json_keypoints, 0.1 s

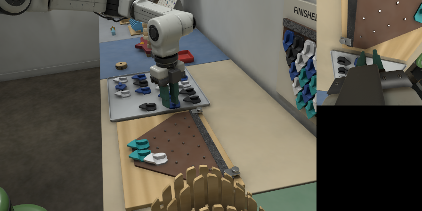R 775 -100 869, 0 -1 -100, -91 -40 0, 23. Base. Camera 627 -957 1334, 11 87 -48, 98 -18 -10
{"arm": {"points": [775.1, -99.1, 988.7, 794.8, -91.4, 868.6, 755.7, -108.7, 868.7]}, "base": [0.0, 0.0, 0.000]}

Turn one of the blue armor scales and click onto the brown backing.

{"arm": {"points": [791.7, -51.5, 981.9, 812.9, -50.1, 861.9, 770.3, -53.3, 862.0]}}
